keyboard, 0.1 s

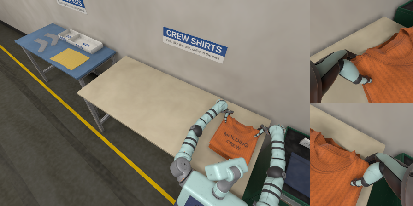R 740 1231 686, -48 88 -3, 55 33 77, 45, tips 12 11 106, 18 69 107, 4 69 107. L 551 1232 824, 12 88 -46, -56 -33 -76, 45, tips 12 -11 106, 18 -68 107, 3 -70 107. Base. Camera 1317, -2 77 64, 100 3 0

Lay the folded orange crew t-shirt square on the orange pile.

R> z22 thumb 0 1 1 L> z22 thumb 0 -1 1
